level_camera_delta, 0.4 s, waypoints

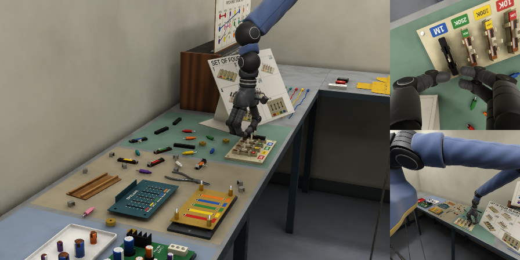R 190 585 1689, -2 100 -7, -70 -6 -71, 16, tips 0 -20 159, 15 19 160, -15 18 160. Base. Camera 1465, 1 32 95, 100 -2 0

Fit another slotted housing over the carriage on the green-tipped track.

R500498500500491500499t500499500i500500500m500500500 B500500500
